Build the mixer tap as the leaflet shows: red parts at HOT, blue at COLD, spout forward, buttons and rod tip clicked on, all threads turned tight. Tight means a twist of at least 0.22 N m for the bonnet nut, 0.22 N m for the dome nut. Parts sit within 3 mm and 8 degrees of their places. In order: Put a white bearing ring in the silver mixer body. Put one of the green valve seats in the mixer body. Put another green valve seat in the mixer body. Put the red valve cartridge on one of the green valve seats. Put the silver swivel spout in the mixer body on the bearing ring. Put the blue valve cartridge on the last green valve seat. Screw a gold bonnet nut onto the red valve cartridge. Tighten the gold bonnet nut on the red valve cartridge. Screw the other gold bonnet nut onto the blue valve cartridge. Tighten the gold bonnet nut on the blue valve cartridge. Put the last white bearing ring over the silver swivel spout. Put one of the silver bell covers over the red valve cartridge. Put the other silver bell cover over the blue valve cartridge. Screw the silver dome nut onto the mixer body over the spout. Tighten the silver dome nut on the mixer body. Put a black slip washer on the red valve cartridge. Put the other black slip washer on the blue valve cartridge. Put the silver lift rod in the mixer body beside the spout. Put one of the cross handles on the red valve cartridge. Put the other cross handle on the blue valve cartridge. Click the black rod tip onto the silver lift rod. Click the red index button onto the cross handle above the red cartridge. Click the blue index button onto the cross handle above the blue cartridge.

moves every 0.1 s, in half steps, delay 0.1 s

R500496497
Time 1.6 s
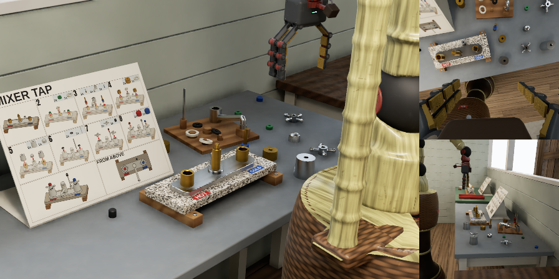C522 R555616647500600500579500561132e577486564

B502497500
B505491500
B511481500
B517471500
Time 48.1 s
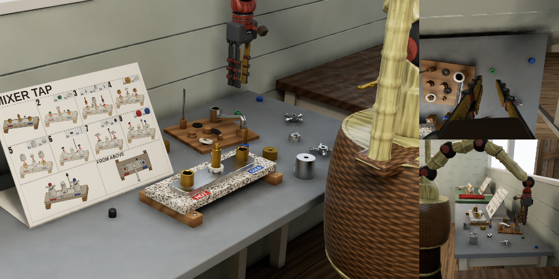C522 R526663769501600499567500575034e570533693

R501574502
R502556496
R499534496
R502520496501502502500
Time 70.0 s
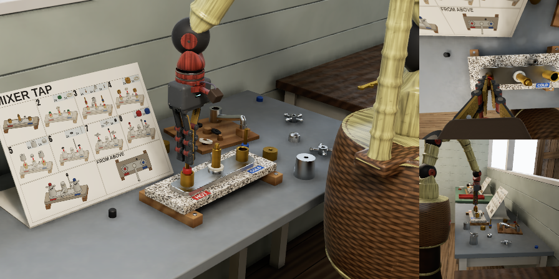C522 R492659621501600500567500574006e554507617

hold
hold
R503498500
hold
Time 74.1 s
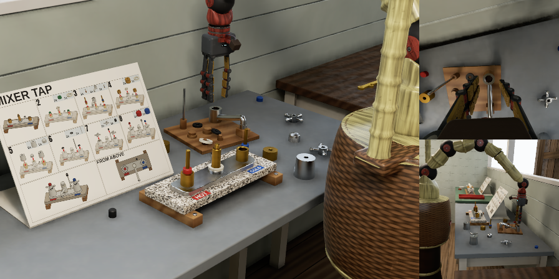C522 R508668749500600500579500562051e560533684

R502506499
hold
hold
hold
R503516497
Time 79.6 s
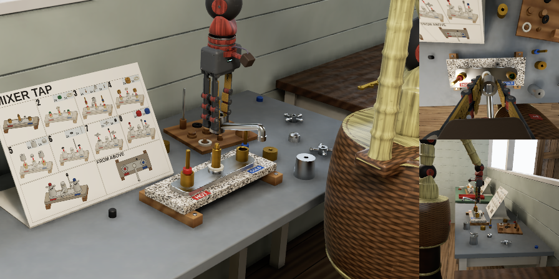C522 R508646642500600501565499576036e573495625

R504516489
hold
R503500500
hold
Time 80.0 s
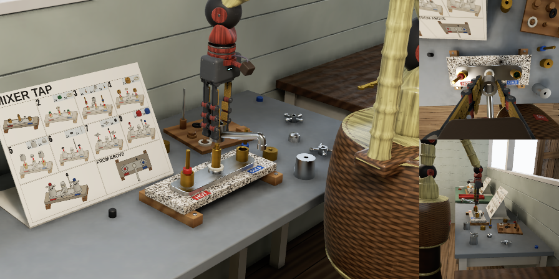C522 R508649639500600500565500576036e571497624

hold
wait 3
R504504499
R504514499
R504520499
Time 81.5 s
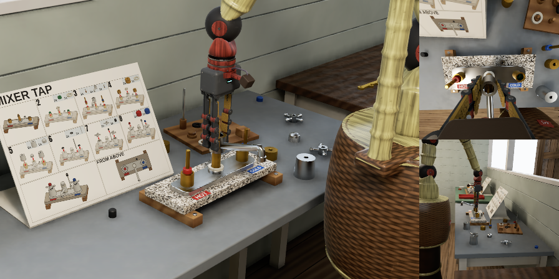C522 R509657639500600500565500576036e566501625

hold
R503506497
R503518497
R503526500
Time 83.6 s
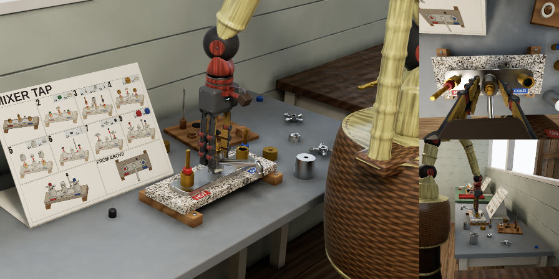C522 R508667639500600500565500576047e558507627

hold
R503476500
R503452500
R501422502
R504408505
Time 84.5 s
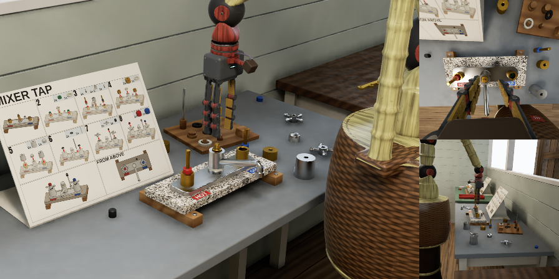C522 R511648645500600500565500576047e572496626

R538498604
R538498604
R540498603
R540498603
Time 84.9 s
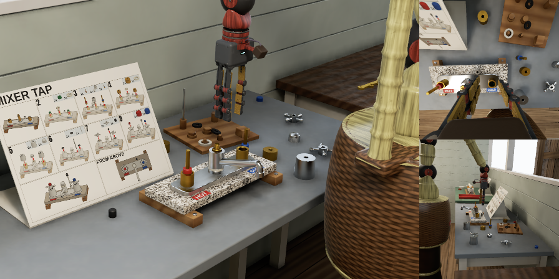C522 R517646665499600499566501575047e576496635

R540498605502502499500
R538500604
R536514595
R529532580
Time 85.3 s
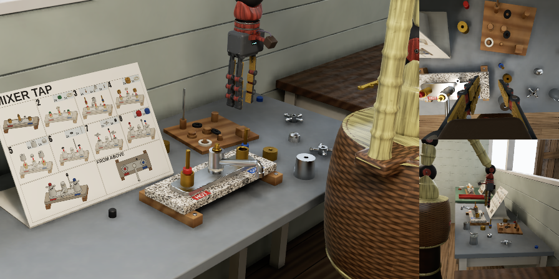C522 R525647687500600499567501575047e578498645

R519556547
R510570518
R506566500
R503550497
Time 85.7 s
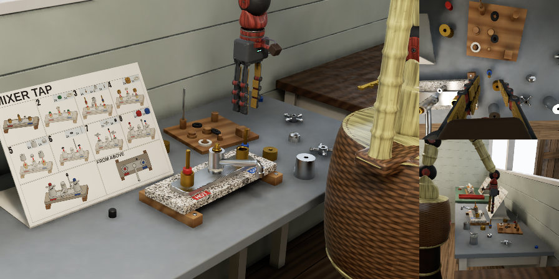C522 R529657698500600499567501574047e574504654

R503530497
R503516500
R503506500
hold
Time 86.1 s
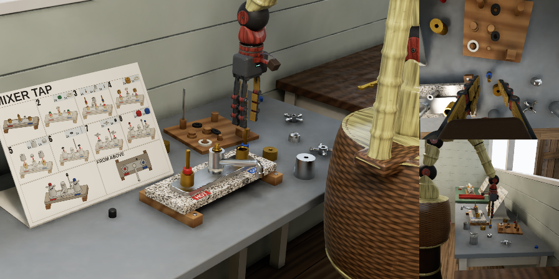C522 R529665697500600500567500575047e571509657

hold
hold
R503514500500500500476
R504532499
R504542499
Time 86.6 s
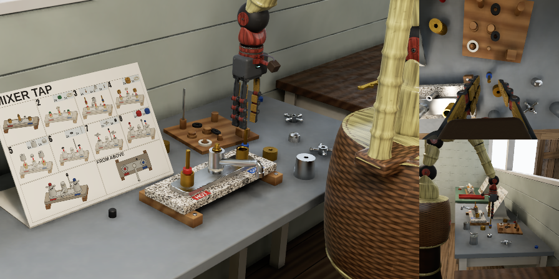C522 R529666698500600500567500575047e570510658

R503536500
R503526497501500502500
R503514497
R504506499
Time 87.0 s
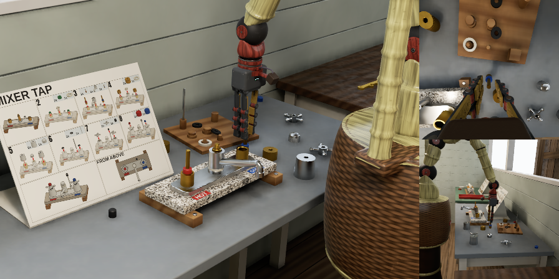C522 R529675698500600500567500574026e567515661

R503500500
hold
hold
R503496500500500500477
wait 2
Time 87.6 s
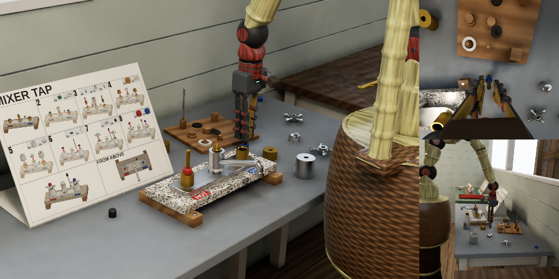C522 R529676697500600500567500575023e566516662

hold
hold
hold
hold
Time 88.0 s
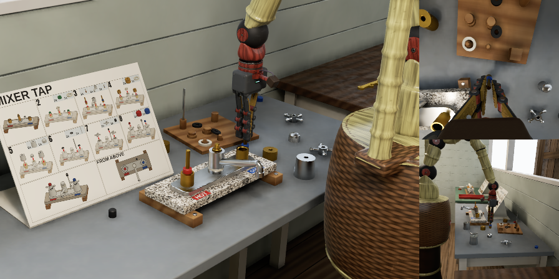C522 R529676698500600500567500574012e566516662

hold
R502496499
hold
hold
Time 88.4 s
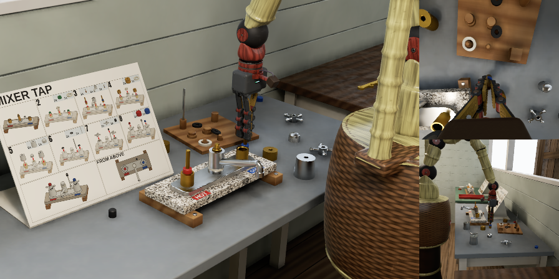C522 R529676697500600500567500574006e566516662

hold
R503476500
R503452500
R500420497
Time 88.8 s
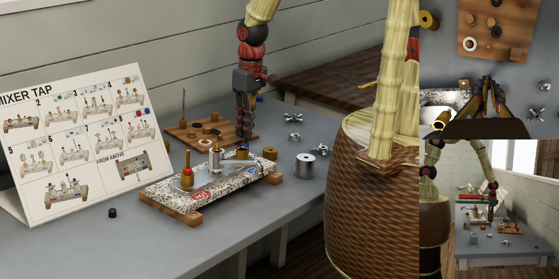C522 R529673698500600500567500575006e567515661

R502404487
R499396474
R498402457
R494420431
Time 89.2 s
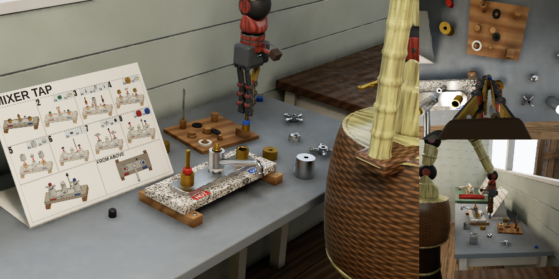C522 R529654694500600501567500574006e575503652

R493442411
R493470396
R493490393
R494504400
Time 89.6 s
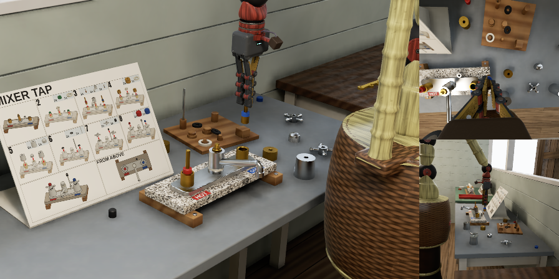C522 R527644675500600501567499574006e581495639

R494512413
R498520436
R501526457
R502522480
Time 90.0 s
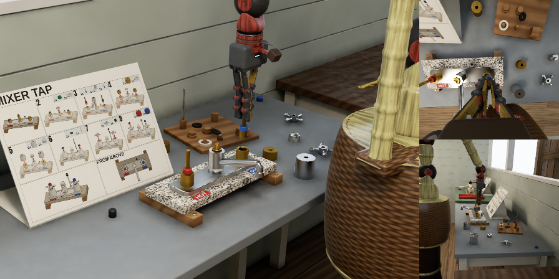C522 R525647660500600501567499574006e580494632

R502514493
hold
R503498500
hold
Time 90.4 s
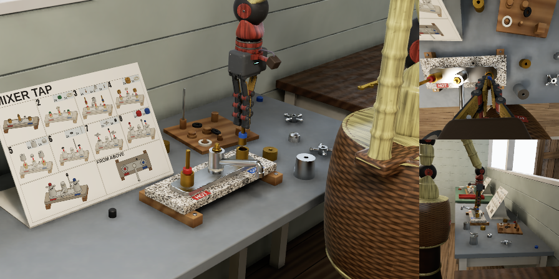C522 R525651658500600500567500574006e578496632

hold
hold
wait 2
R504504499
R506512500
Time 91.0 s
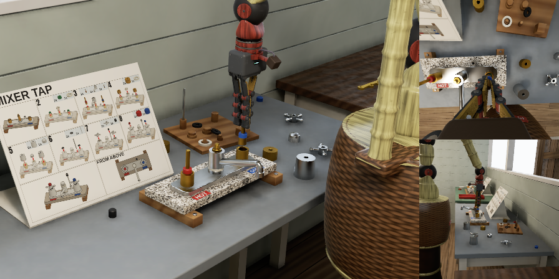C522 R525651658500600500567500575006e578496632

R504514502
R501510502
R502510499
R503510497
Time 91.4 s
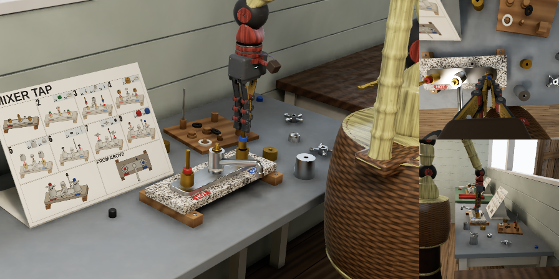C522 R525654658500600500567500574006e576497633

R504504499
hold
hold
R503506500
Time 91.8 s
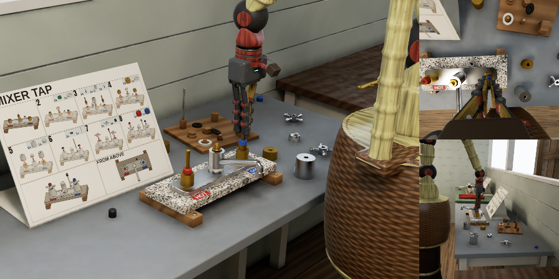C522 R525656658500600500567500575006e575498634

R503514500
R502516499
R502508499
R503502500
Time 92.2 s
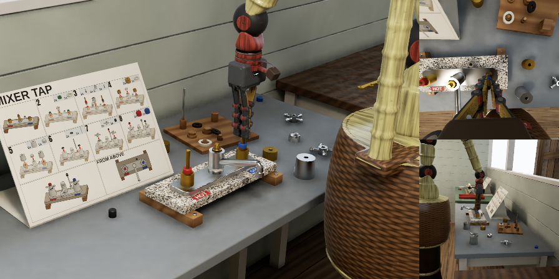C522 R525658658500600500567500574006e573500635

hold
hold
R502498499500500500515
hold
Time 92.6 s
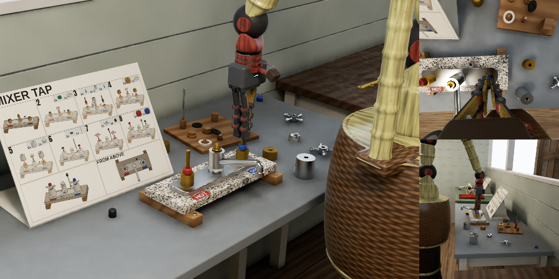C522 R525659658500600500567500574006e573500635

hold
hold
hold
hold
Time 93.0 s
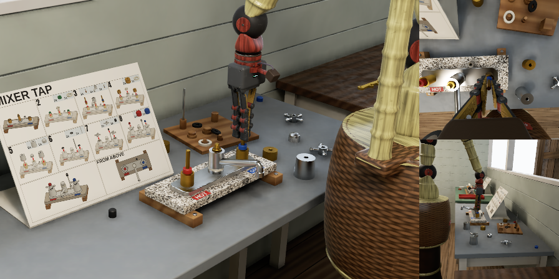C522 R525659658500600500567500575014e572500635

hold
hold
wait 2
R503476500501500502533
R500452503501498502500
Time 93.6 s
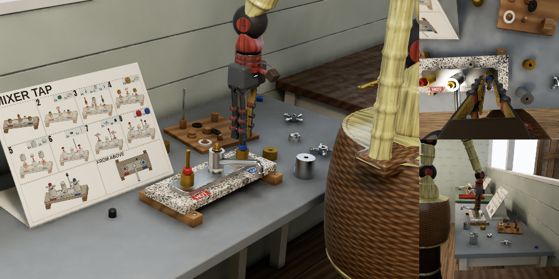C522 R525659658500600500567500574021e573500635

R485432513500488500500
R467430526500478500500
R444446539500468500500
R435470547499464498500
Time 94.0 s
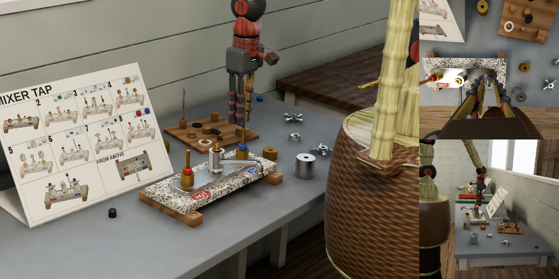C522 R522648661499600500561500579024e578495632

R434488549499462498500
R438494545500462500500
R446494538501462502500
R450494537501462502500
